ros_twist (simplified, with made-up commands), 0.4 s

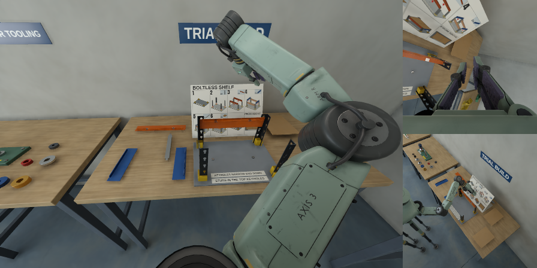R 801 -281 347, 38 -67 -64, 31 -56 77, 14. Base. Head -4 38. Camera 242 -6 507, 79 -6 -61, -7 -100 0

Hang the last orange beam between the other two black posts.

twist: {linear: {x: 0.000, y: 0.000, z: 0.000}, angular: {x: 0.00, y: 0.00, z: 0.00}}
gripper: {position: 0.014}
cmd_vel: {linear: {x: 0.079, y: 0.148}, angular: {z: 0.001}}
head: {pan: 0.00, tilt: 0.00}
